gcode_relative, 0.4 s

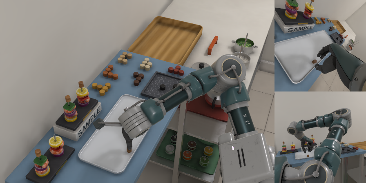R 487 -143 59, 1 0 -100, 56 -83 0, 26, tips 15 26 124, 24 67 125, 6 67 125, -10 41 66, -21 39 59. Base. Camera 27 513 957, 42 -64 -65, -83 -55 0

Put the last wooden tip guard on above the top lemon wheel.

G91 G1 X-0.9 Y-0.9 Z-4.4 A-0.1 B0.4 C-0.1 S25.7
